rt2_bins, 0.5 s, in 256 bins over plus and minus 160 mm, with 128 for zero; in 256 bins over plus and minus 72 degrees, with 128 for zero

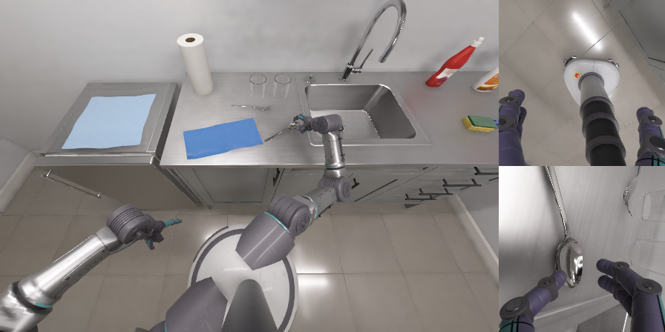R 231 -549 51, 70 -21 -68, 64 -22 73, 23, tips 0 -18 96, 8 17 97, -8 17 97. L 249 89 53, 0 0 -100, 0 -100 0, 83, tips 0 50 96, 8 -49 97, -8 -49 97. Camera 26 -46 594, 33 -34 -88, -71 -70 0

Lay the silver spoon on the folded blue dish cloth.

0 128 127 124 127 128 129 181 128 128 128 128 129 128 128 128 128 128 128 128 128 128 128 0 128 128 128 128 128 128 128 128 128
